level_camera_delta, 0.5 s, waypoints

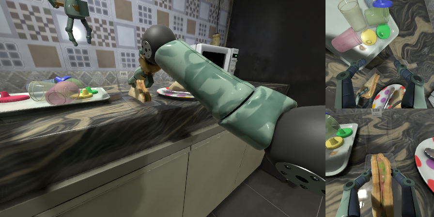R -79 48 364, -42 53 74, 87 0 50, 17, tips 0 -14 97, 0 14 97. L -256 -86 398, -19 93 32, 19 -29 94, 46, tips 0 29 97, 0 -28 97. Camera 103, 0 33 94, 100 0 0

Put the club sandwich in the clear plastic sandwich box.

R501514501500499500484t500502499i500497499 L500501500500500500501t500500500i500499500
